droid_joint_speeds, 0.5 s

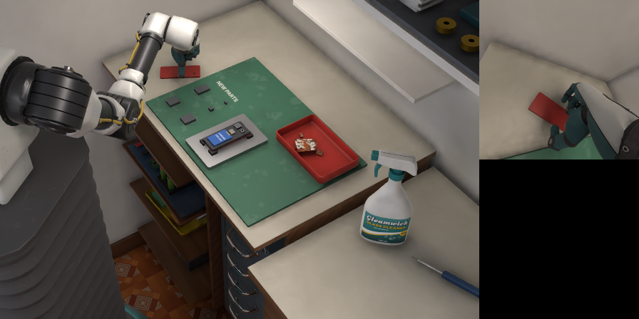R joints 37 -7 64 8 -67 -21, 632 -129 910, 0 0 -100, 92 39 0, 33, tips 15 14 109, 15 80 110, 6 44 74, -10 40 66, -21 39 59. Torso joints 442. Base. Camera -760 -795 2172, 64 23 -73, 33 -94 -1

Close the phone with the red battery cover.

[0.02, -0.01, -0.05, -0.02, 0.03, 0.02, 0.65, 0.000, 0.000, 0.000, 0.000, 0.000, 0.000, 0.000, 0.000, 0.000, 0.000, 0.000, 0.000, 0.000, 0.000, 0.000, 0.000, 0.000, 0.000, 0.000]
